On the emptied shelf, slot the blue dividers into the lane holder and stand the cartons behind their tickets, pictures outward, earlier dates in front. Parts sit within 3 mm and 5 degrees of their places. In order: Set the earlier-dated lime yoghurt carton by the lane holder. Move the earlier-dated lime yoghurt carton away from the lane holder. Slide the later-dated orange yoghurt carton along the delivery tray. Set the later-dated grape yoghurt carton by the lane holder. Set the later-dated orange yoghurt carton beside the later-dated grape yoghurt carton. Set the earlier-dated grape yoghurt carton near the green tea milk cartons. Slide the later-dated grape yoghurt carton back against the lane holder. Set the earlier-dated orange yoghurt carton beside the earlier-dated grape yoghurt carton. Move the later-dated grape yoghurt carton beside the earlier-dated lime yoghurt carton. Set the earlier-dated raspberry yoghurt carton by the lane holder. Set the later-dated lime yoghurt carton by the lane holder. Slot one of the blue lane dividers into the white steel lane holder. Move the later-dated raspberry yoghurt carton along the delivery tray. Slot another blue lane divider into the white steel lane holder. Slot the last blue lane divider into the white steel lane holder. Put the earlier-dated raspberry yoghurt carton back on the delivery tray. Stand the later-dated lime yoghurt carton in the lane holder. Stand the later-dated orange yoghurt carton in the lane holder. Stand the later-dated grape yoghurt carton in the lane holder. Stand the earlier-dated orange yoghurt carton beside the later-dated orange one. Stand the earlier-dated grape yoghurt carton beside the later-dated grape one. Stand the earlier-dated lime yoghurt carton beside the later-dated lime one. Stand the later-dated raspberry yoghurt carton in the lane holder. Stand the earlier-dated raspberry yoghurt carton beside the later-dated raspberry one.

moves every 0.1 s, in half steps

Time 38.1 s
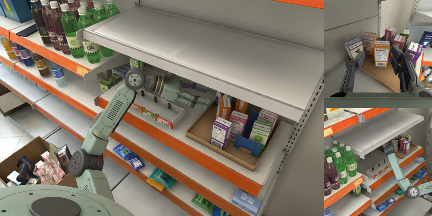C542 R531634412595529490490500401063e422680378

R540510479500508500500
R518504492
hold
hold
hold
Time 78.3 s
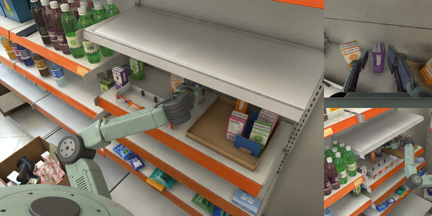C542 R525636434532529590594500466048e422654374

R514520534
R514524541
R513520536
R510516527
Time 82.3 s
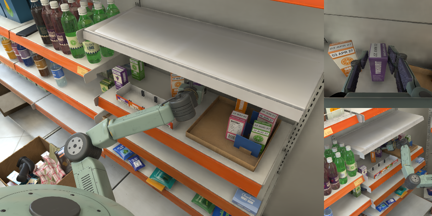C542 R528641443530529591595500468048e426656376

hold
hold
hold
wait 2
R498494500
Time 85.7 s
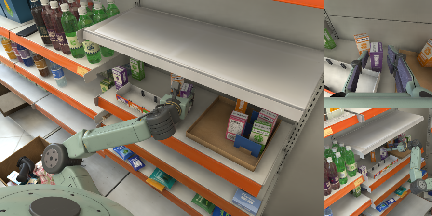C542 R513635419535529589593500463046e410656367

R501494494500506500500
R502498499
hold
R500500500
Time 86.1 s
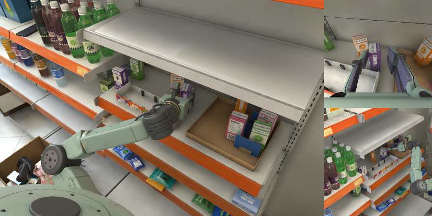C542 R513634418537529588592500461046e410657367

hold
hold
Re495494497
R500502500e495490497
Re492488498
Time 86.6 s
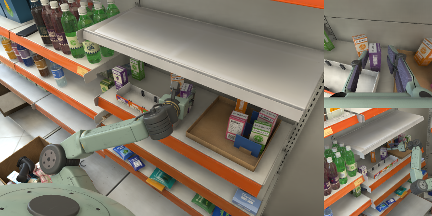C542 R513634418537529588592500461046e409656366

Re494490500
Re494488500
Re494486500
Re494484500
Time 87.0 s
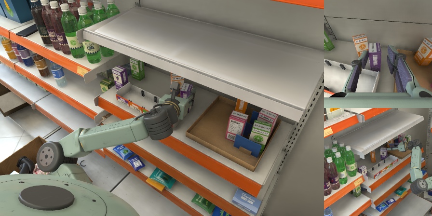C542 R513634418537529588592500461046e408653366

Re492484500
Re492484500
Re492484500
Re492484500
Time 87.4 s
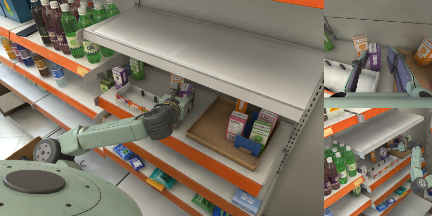C542 R513634418537528588592500461046e407650366

Re492482498
Re494484499
Re494486499
Re496486499
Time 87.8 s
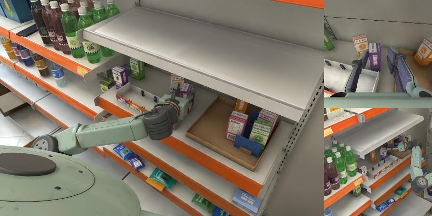C542 R513634418537528588592500461046e405647366

Re496488499
Re496488499
Re494486499
R500498500e492482498
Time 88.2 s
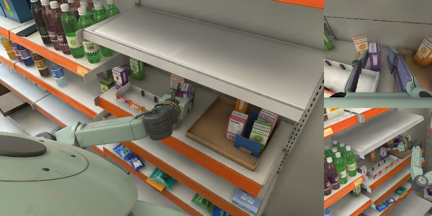C542 R513634418537529588592500461046e404644366

Re495484497
Re496490499
hold
Re498494500
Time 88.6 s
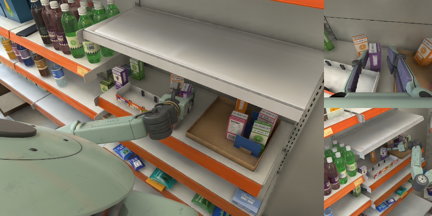C542 R513634418537529588592500461046e404642365

hold
hold
hold
R505494495500508498516
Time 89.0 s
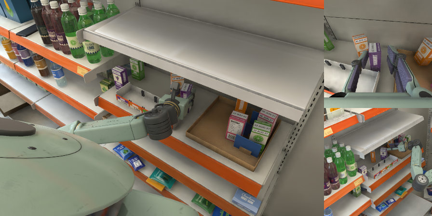C542 R514634418538529588592500461046e404641365

R512490493502516499500
R521488491502526499500
R531490493502534499500
R536492497502538499500e478524480
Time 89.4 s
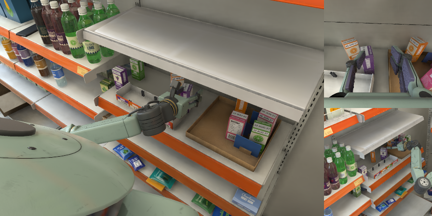C542 R519632416554527580583500444062e401645362

R537494499503540497500e484518482
R536496503503540497500e487510484
R538498503502540499500e488498489
R538498503502540499500
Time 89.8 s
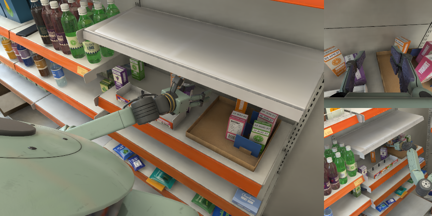C542 R526631417574525562564500423062e398647360

R540500504500540498500
R540500506500542500500
R539496508500540500500
R537494509500538500500
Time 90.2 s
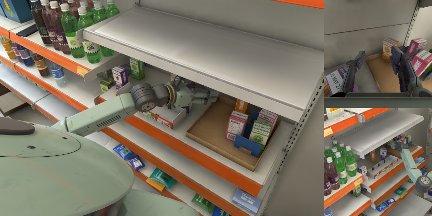C542 R534631418589525539540500408062e399641361

R539494510500538500500
R539494508500540500500
R540496506500540500500
R540498506500540500500
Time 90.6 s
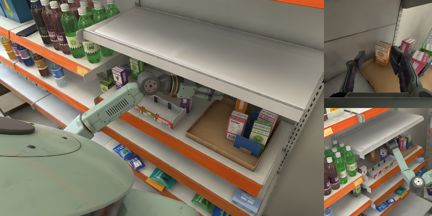C542 R542630420596525513514500401062e410651370

R542498506500540500500
R539498508501540502500
R539498510501538502500
R539498508501536502500
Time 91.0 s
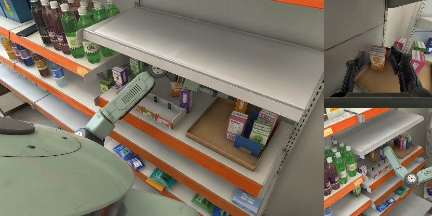C542 R550629422596526486485500401062e427655379

R540500506501534502500
R536500505501528504500
R530502503501522504500
R516500502
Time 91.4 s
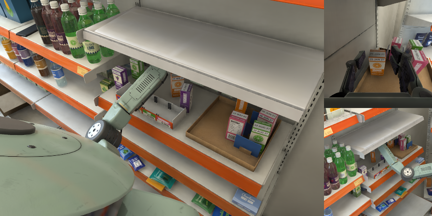C542 R557629422590528468467500406062e442652385

hold
hold
R500500500500500500500
hold
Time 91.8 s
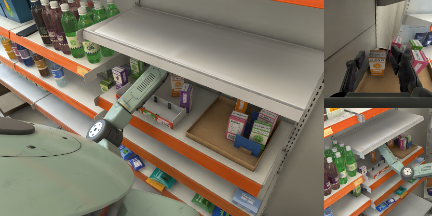C542 R557629423590528468467500406062e443651385

hold
R508504500500504500500
R517508498500506500500
R524520496501506502500
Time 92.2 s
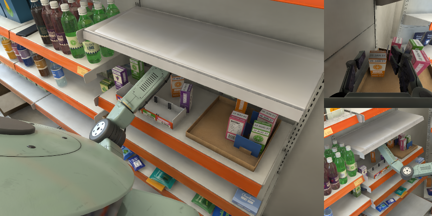C542 R559630422589528466464500407062e446651386

R527532492
R531542491
R527542490
R518530492
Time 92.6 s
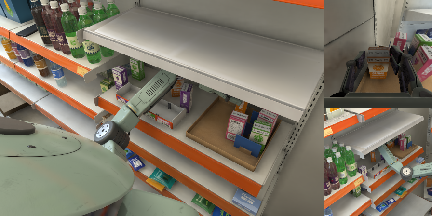C542 R565638421589529465463500407062e448655386

R512520495
R507508498
hold
hold
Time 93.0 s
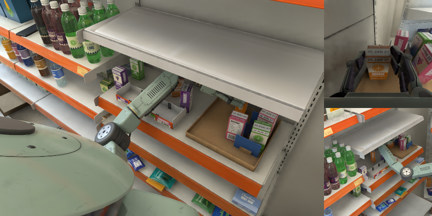C542 R566640420589529465463500407062e449656386

R500500500500500500487
hold
hold
hold
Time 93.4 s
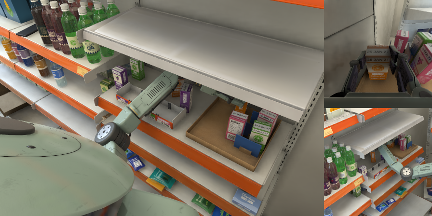C542 R566640420589529465463500407051e449656386

R500496500
R500484500
R498470500
R495464497
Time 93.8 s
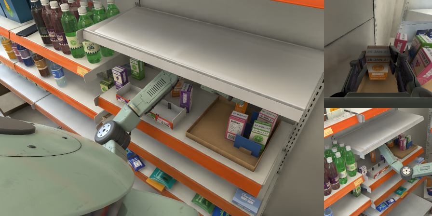C542 R566636420589530465463500407051e449655386

R493466496
R494478499
hold
hold
hold
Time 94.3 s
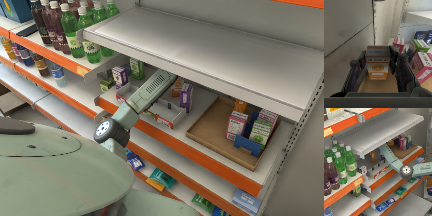C542 R565633420589530465463500407051e449652386

R482498489499494498500
R461496476499490498500
R431494462500484500500
R415492452500482500500
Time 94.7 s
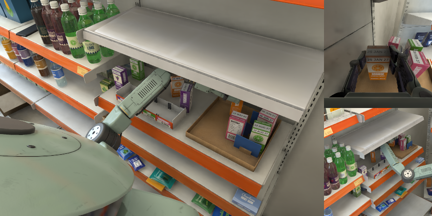C542 R558632415591529471470500405051e438655384

R404496447500480498500
R402498446499480498500e385520440
R401500450499480498500
R399498452499480498500
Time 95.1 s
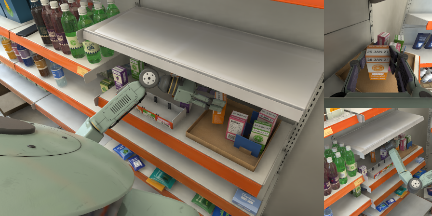C542 R539632405595528485484500401051e414660371

R396498453500480500500
R399494458500482500500
R398490464500482502500
R394490469500480502500
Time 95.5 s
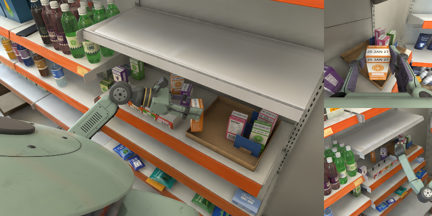C542 R517631396596527499499500400051e396664354

R392488477500480502500
R391490489500478502500
R392492510500478502500
R394496529498476501500
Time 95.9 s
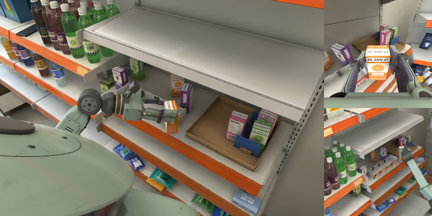C542 R496629393595529515515500401051e385667335

R398500546498476500500
R401504557500474500500
R405506567500474500500
R406508569500474502500
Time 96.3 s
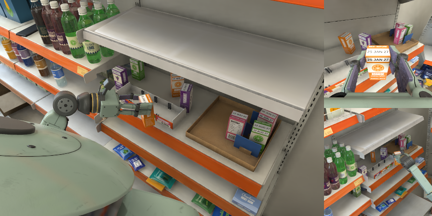C542 R475630404590529531533500406051e382669325

R411508568500476502500e489490477
R410508572500474500500
R414508571500474500500
R411508574500474500500
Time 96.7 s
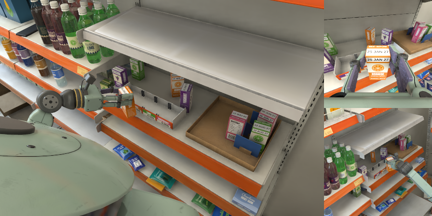C542 R457632419583529547549499413051e380667322

R415508574500474502500
R417508576500472502500
R423510577500472502500
R428510581500474500500
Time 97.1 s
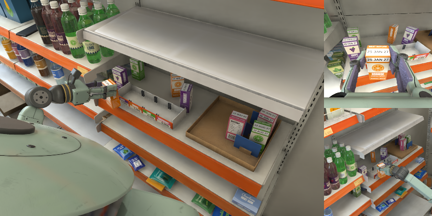C542 R440634434573530561564500423051e380665323

R447512577500476500500
R469510573500478500500
R502510565502480500500
R520512561502484499500
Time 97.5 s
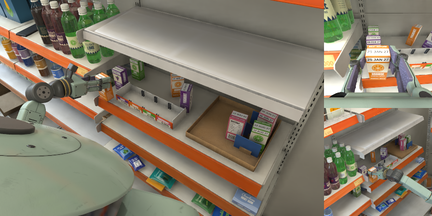C542 R432636449563530572575500434051e381662328

R529518549502490499500
R524518537
R514518520500496500500
R506514508
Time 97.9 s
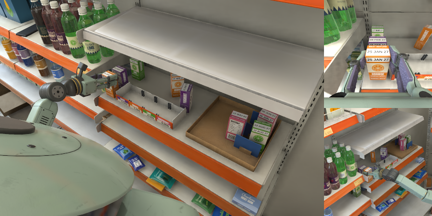C542 R437640457560530575578500438051e382662332

R502508500
hold
hold
R500502500500500500509
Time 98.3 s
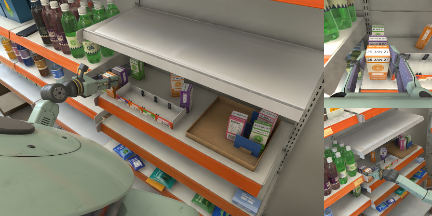C542 R437641457559529575579500438051e383663332

hold
R500502500
hold
R496496493
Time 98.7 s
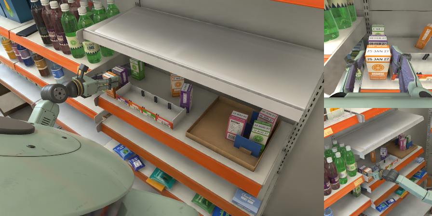C542 R437641457559529575579500438060e383663332

R485486480
R475476467
R476474463500502500500
R488474464500508500503
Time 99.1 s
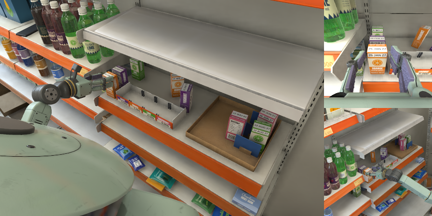C542 R433637451560529575578500438060e381662327

R503472464500514500500
R526472463500520500500
R550474467500528498500
R569482472500536498500
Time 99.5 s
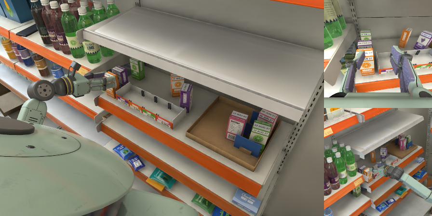C542 R439632444571529564567500426063e381662328

R575490480500538498500
R583496484502538499500
R583500488500538498500
R585504489500538500500
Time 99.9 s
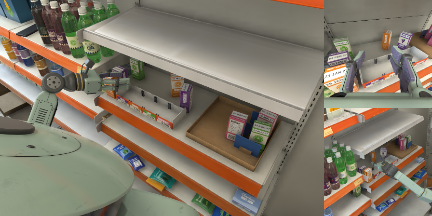C542 R456631440586528543545499411063e385663338

R585504489500538500500
R585504489500538498500
R585506491500538498500
R584506492500538500500
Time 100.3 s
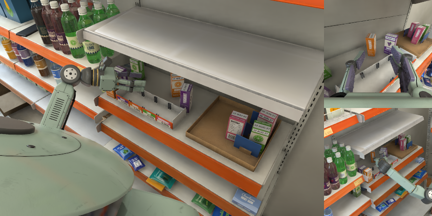C542 R473632438594527519520500402063e393663351

R586504493500538500500
R584500492500538500500
R582498492500536500500
R582494492500536500500
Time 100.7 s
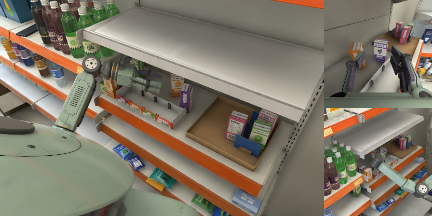C542 R491632437596527493493500400063e405659364

R580494493500536500500
R571494495501530502500
R559496496501522502500
R538498495501514502500
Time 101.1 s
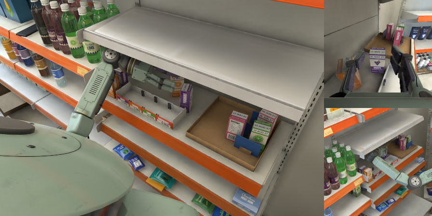C542 R504631436592528474473500404063e418654375

hold
hold
hold
R500500500
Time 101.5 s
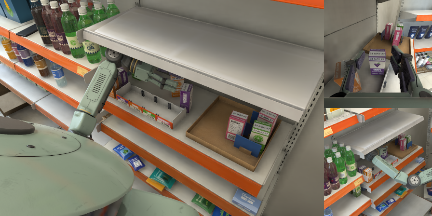C542 R505631435592529473471500404063e420653376

R506502500500502500500
R515504500500504500500
R523514498500504500500
R528528495
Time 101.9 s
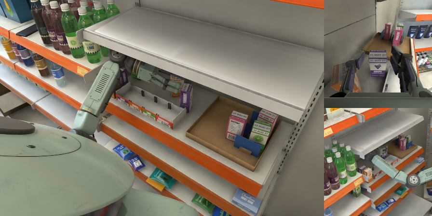C542 R509633435591529471469500405063e422653377

R531538491500502500500
R529540491
R525534492
R514524495
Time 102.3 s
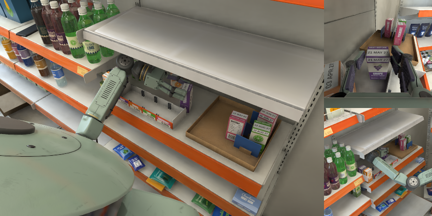C542 R514640433591529470469500405063e423659377

R507512498
hold
hold
R500500500500500500486
hold
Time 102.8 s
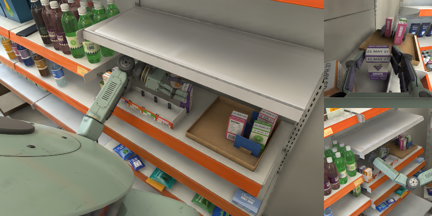C542 R515641433591529470469500405063e423660377

hold
hold
hold
hold
R500498500
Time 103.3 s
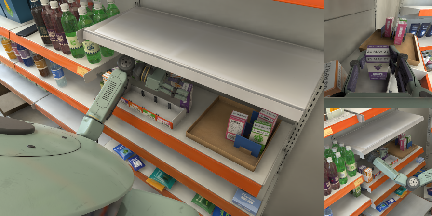C542 R515641433591529470469500405051e423660377

R500490502e496486501
R499480504500498500500
R496470507500492500500
R493468513498488500500
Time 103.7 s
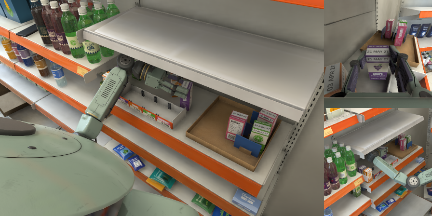C542 R515638434591529472471500404051e422657377

R488474514499486498500
R489482510500488498500
R493490504
hold
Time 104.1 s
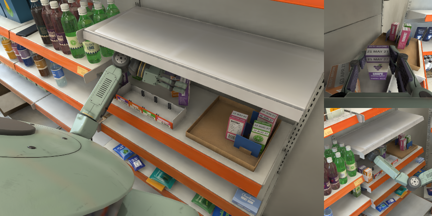C542 R513634436594528479478500402051e419656375

hold
hold
R484488504499494498500
R465476510499486496500
R438472515500478494500
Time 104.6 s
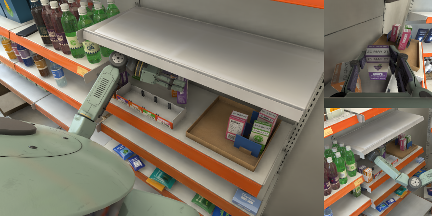C542 R509632437595527483483500402051e417656374

R429480519500472494500
R429490527499470496500
R438498534500468500500
R454502542500468502500
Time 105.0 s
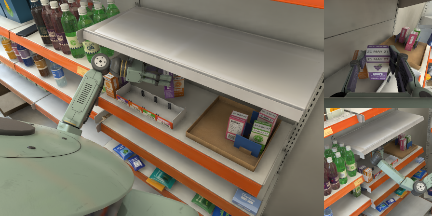C542 R496630442597525503503500400051e407658366

R463504550500466502500
R472506555500466502500
R473508559500462502500
R478508556500462502500
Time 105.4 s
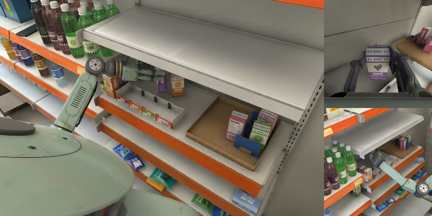C542 R489631453593526526527500404051e403657363

R476510556500460502500
R479512552500460502500
R477512552500460502500
R477512550498462501500
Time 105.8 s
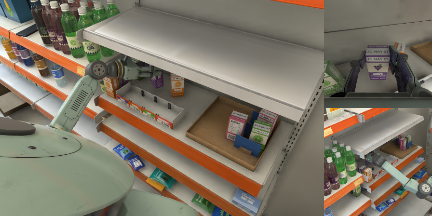C542 R485633464582528551553500415051e398654359

R475514551498462501500
R475516549500464502500
R476518546500466502500
R478522540500472500500
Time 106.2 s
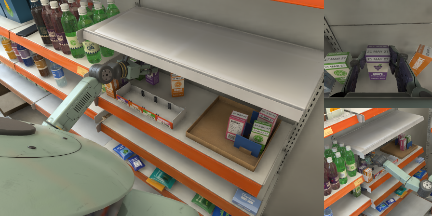C542 R480637474566529569573500431051e396647357

R482522529500482500500
R490522516500490500500
R497516505
R500510500
